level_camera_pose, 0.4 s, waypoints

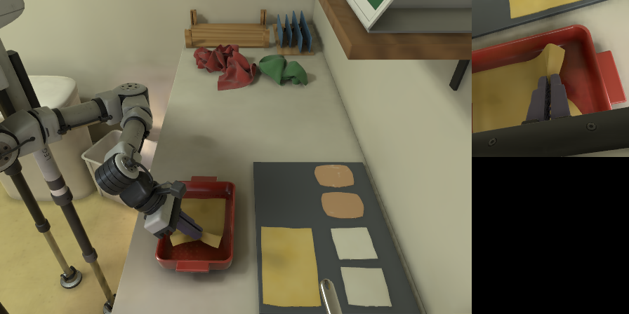R -93 668 530, 63 78 -2, -3 0 -100, 4. Base. Camera 1604, 0 65 76, 100 0 0
R477667382563578498497500400004 B500500500

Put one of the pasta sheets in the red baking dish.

R477667382563578498497500400038
